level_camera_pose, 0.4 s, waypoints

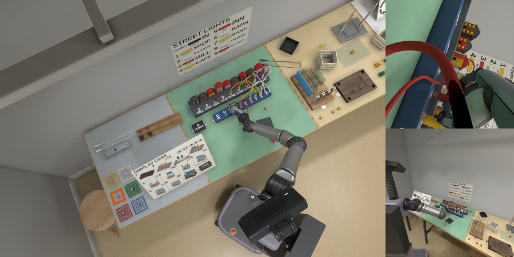R 115 1638 610, 14 51 85, -94 -21 28, 0, tips 13 30 90, 16 47 92, 5 38 53, -9 37 47. Base. Camera 1687, -9 96 27, 100 9 0
R529910403514551585406479528000t500500500i500500500m500500500r500500500 B500500500

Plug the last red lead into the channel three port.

R528911402514551585407479528000t505521487i505480485
